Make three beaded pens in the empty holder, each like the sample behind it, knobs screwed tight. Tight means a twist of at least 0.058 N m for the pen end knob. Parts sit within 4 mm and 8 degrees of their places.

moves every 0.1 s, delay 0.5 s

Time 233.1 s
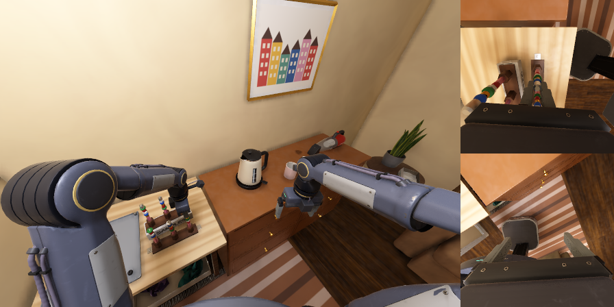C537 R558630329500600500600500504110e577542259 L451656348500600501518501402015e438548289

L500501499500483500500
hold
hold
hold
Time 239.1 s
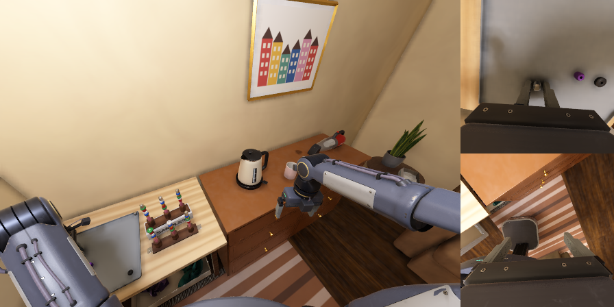C537 R558629329501600501600499504110e578542259 L336691323500600500562500422025e389582295

hold
hold
hold
L500497499
L500483499
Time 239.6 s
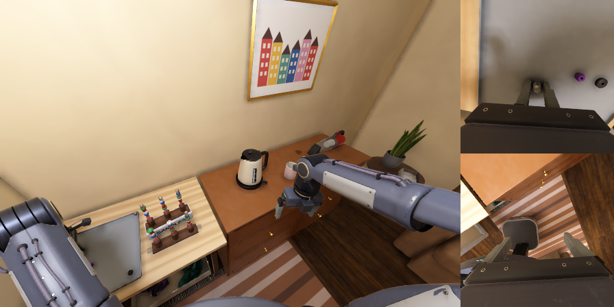C537 R558630329501600500600499504110e578542259 L336691323500600500562500422025e389582295

L503468499500498500500
L513458501500494500500
L524456504500490500500
L536463506499487500500
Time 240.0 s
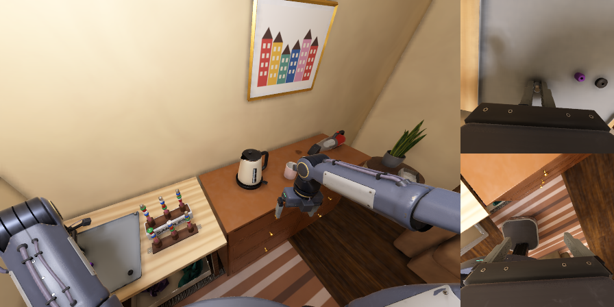C537 R558630329501600500600499504110e578542259 L336691323500600500562500422015e389582295

L544471508499486499500
L549477509500484499500
L550480508500483500500
L551482509500482500500e533475491
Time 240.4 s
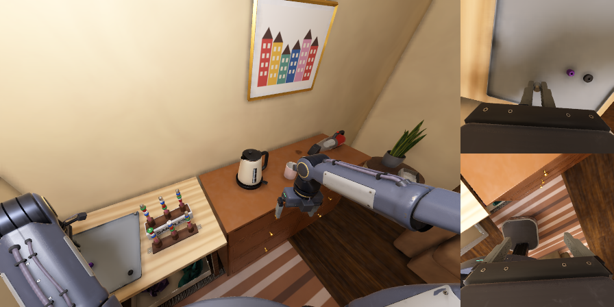C537 R558630329501600500600499504110e578542259 L340676323500600500567500426015e397570292

L550483509499482499500e531479491
L551483509499482499500e529481488
L552484508500481499500e527482485
L551484508500481500500
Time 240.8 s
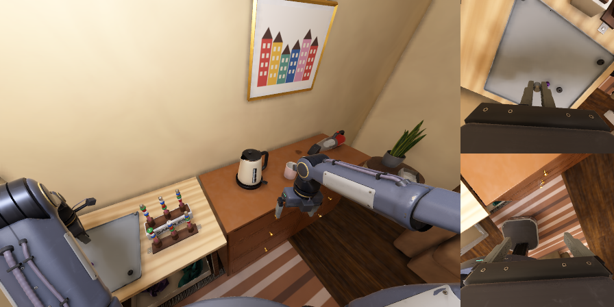C537 R558630329501600500600499504110e578542259 L359663327500600500582500443015e410557288

L550484509500481500500
L551485509500482499500
L552485509500482499500
L552486509499483500500
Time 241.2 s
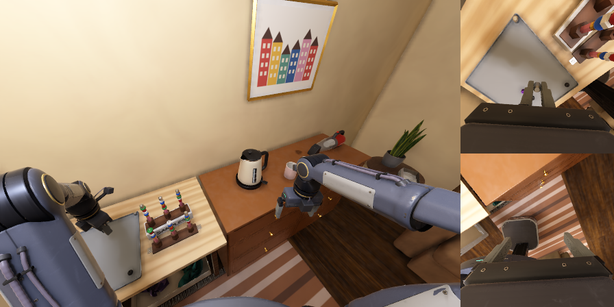C537 R558630329501600500600499504110e578542259 L381655331500600500595500468015e423548283

L552488508499485500500
L552493508500486499500e523495495
L550500508500487499500
L537512506500492500500
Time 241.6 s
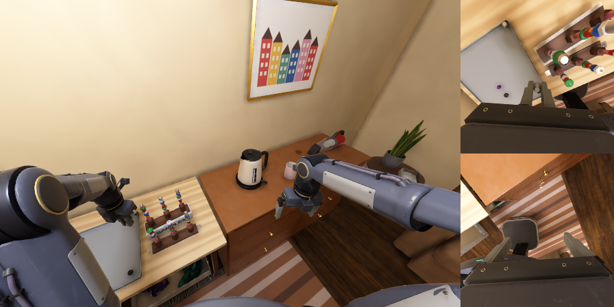C537 R558630329501600500600499504110e578542259 L404648335500600500600500495015e432543277

L521520503500496500500
L508515501
L502505499501500499500
hold
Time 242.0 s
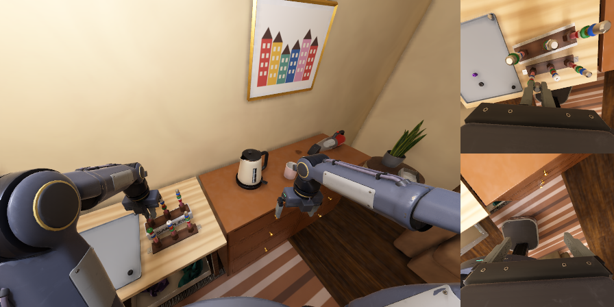C537 R558630329501600500600499504110e577542260 L426643339500600500598500518015e442542276

L499501499
L499501500
hold
hold
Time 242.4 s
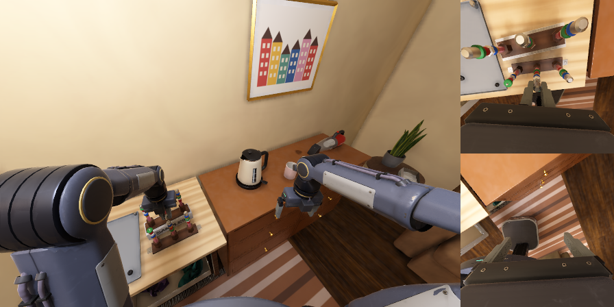C537 R558630329500600500600500504110e577542259 L435649340500600499597500524015e445543280

hold
hold
hold
L499501499
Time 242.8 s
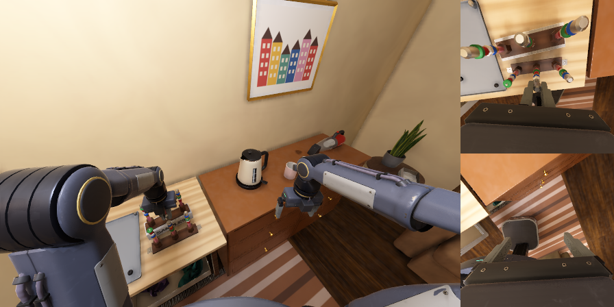C537 R558630329500600500600500504110e577542259 L435649340500600500597500523015e445543280

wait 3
L499502498
L499504497
L500505498
L500506499
L500506499
L500505499
L500505499
L500506499
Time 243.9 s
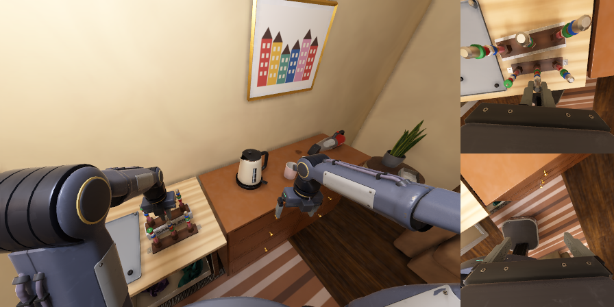C537 R558630329500600500600500504110e577542259 L434650339500600500597500524015e445543280

L500506499
L500506499
L500505499
L500505499
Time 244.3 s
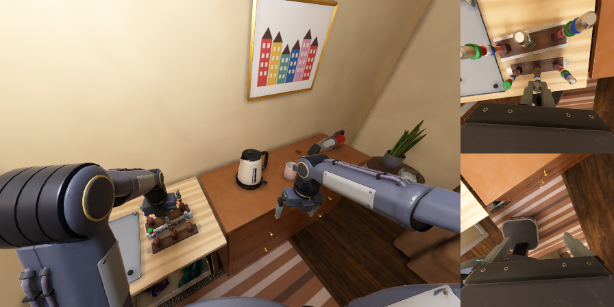C537 R558630329500600500600500504110e577542259 L434652340500600500597500523015e445543281

L499504499
L500501499
hold
hold
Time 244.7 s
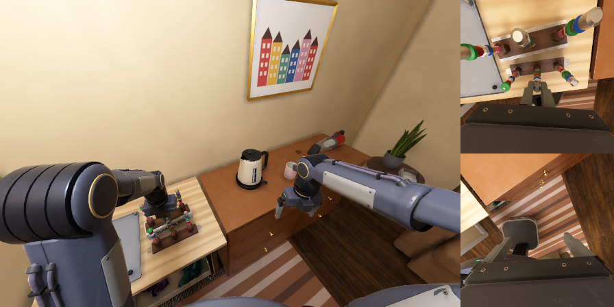C537 R558630329500600500600500504110e577542259 L434654339500600500597500523015e446544283

hold
hold
hold
L499501499500503500500
L499501499500519500500
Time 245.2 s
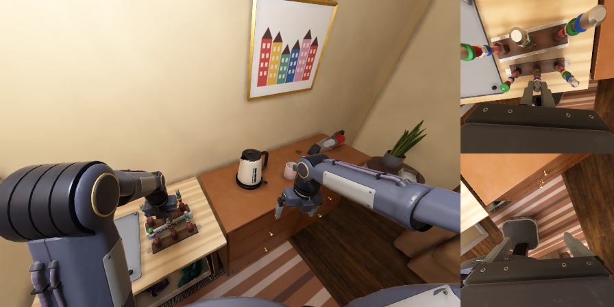C537 R558630329500600500600500504110e577542259 L434655340500600500597500523015e446544283

L500501499500537500500
L500501499500545500500
L499502499500545500500
L499502498500545500500
L499502498501545500500
L499502499501546500500
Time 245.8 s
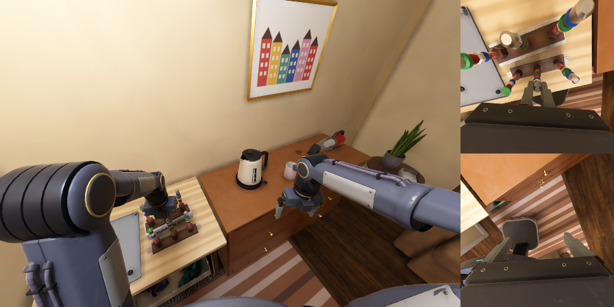C537 R558630329500600500600500504110e577542259 L434655340500600500600500495015e442544282

L500502499500545501500
L500502499500545501500
L499501499500545500500
L499501499500545500500
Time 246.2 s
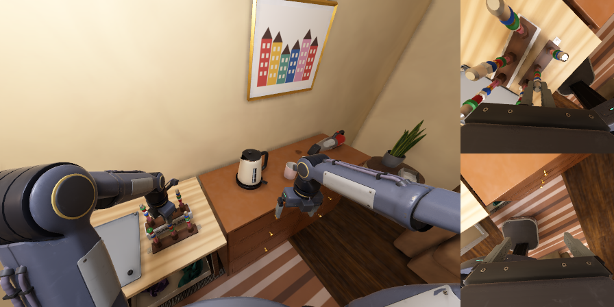C537 R558630329500600500600500504110e577542259 L434655339501600500574500433015e435544281

L499502499501545500500
L500502499501545500500
L500502499500544500500
L500501500500546500500
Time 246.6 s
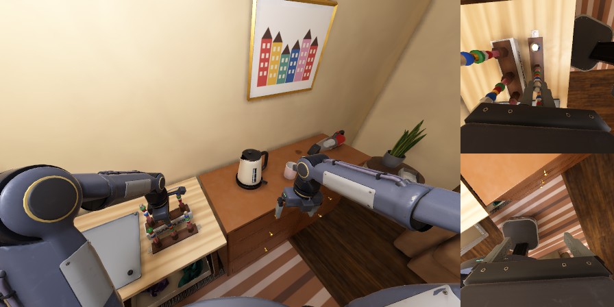C537 R558630329500600500600500504110e577542259 L434655339501600500513500401015e430545281

L499501499500545500500
L499501499501544500500
L500502499501546500500
L500502499500544501500
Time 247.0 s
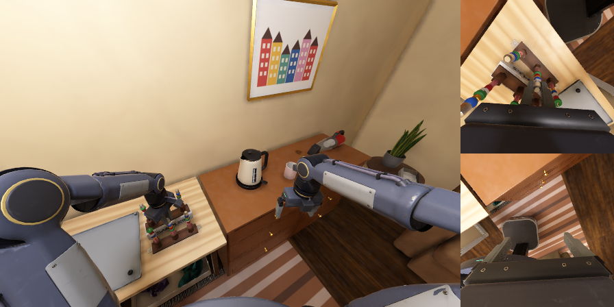C537 R558630329500600501600500504110e577542260 L434655339501600500448500415015e425546281

L500501499500530501500
L499501499500511500500
L500502499500502500500
hold
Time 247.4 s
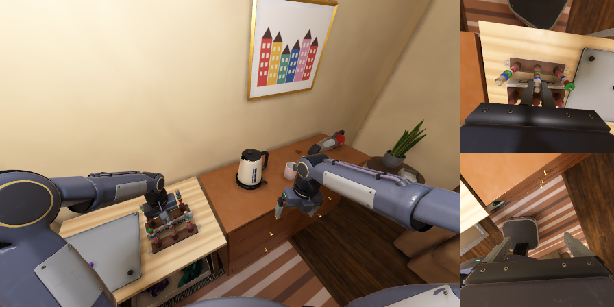C537 R558630329500600500600500504110e577542259 L434655339501600500405501467015e421548280

hold
L499501499500500500510
hold
hold
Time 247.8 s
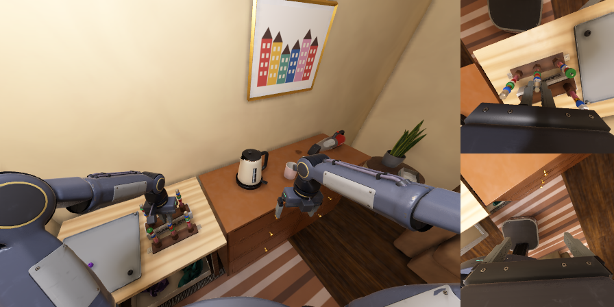C537 R558630329500600500600500504110e577542259 L434655339501600500400501494015e420548280

hold
L501501499500498500500
L501501499500482500500
L500501499500462500500
L500501499500450501500
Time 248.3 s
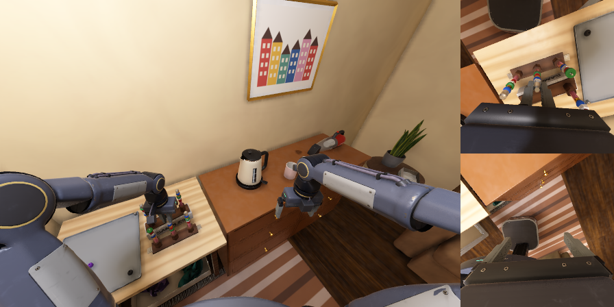C537 R558630329500600500600500504110e577542259 L434655339501600500400501494025e420548280

L500501499500448501500
L500501499500448500500
L500501499500448500500e512496499
L500500499499448500500
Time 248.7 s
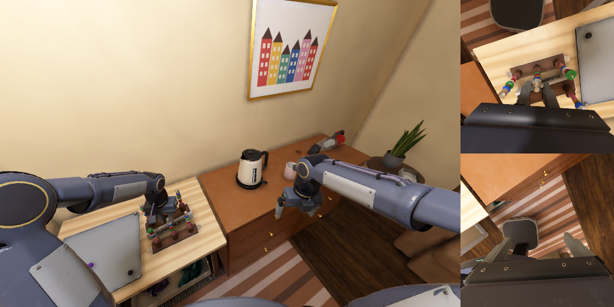C537 R558630329500600500600500504110e577542259 L434655339501600500403501475025e421548280

L501500499499448500500
L500501499500448500500
L500501499500449500500
L500501499499449500500
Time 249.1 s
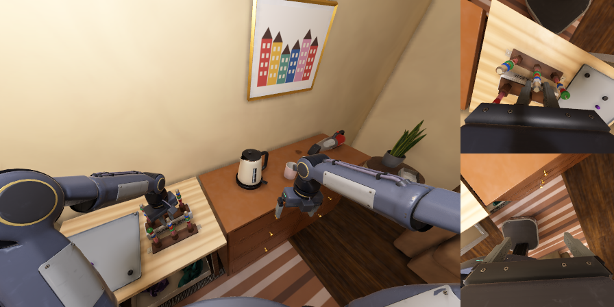C537 R558630329500600500600500504110e577542259 L434655339500600500448500414025e425546281

L500501499499449500500
L500501499499449501500e516497500
L500501499500448501500
L501501499500449500500
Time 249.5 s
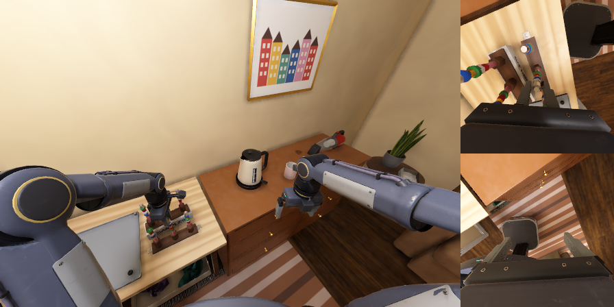C537 R558630329500600500600500504110e577542259 L434655339501600500525500403025e430545281

L500501499500449500500
L499500500500449500500
L500501499499449500500e518499501
L500501499499448500500
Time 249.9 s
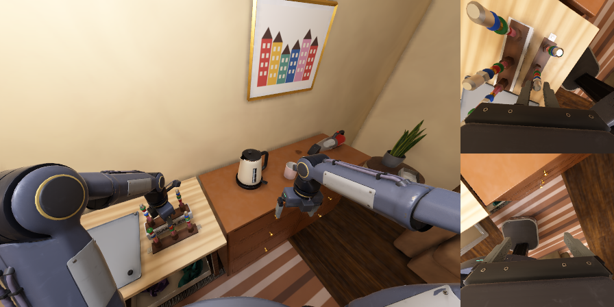C537 R558630329500600500600500504110e577542259 L434655339500600499587499450025e436545282

L500501499500450500500
L500501499500448500500
L500501499500448500500e524501502
L500501500500448500500
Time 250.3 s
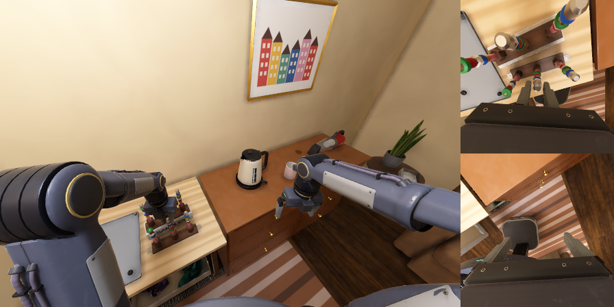C537 R558630329500600500600500504110e577542259 L434655339501600500597499526025e443544283

L500501499499448500500
L500501499499449500500
L500501499500448500500
L500501499500449501500
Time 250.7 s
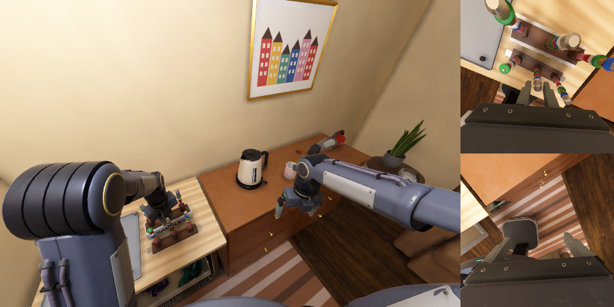C537 R558629329500600500600500504110e577542259 L434655339501600500550500587025e452545284

L499501499499448500500
L499501500500448500500
L500501499500449500500
L501501498500466500500e521510503
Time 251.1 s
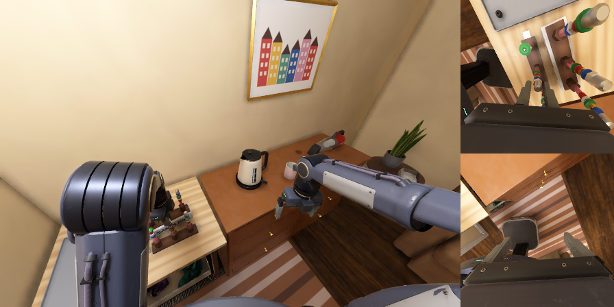C537 R558630329500600500600500504110e577542259 L434655339501600500474500597025e463547287

L500501498500487500500
hold
hold
hold
